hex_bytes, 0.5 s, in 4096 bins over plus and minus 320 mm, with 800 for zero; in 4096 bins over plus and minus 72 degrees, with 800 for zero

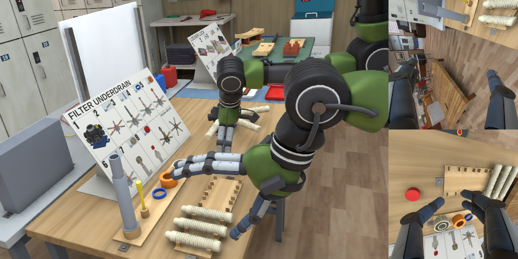R 40 497 806, -18 93 -31, -17 -34 -93, 32, tips 0 -25 146, 12 23 147, -12 24 147. L -7 344 417, -81 56 17, 55 83 -12, 126, tips 0 75 145, 12 -74 147, -12 -74 147. Base. Camera 590, -4 45 89, 100 10 0

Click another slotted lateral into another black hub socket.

797ABD9829157C48E2BF68008008008008008008008008007FE800802800800800000800800800800800800800800800800800800
